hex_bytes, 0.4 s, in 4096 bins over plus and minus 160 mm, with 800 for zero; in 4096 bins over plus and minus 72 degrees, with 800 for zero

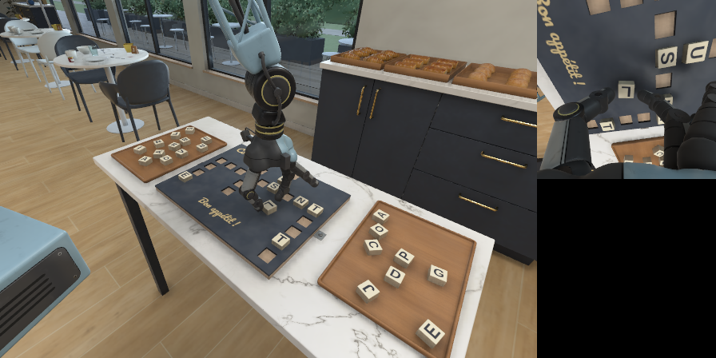R 7 426 513, 1 100 0, 81 -1 58, 38, tips 0 -32 176, 30 125 157, 0 29 178, -30 124 157. Camera 485, 1 58 81, 100 -1 0

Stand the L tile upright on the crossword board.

8017FD88E800800800D4C8008498018008008008007B2801800800800
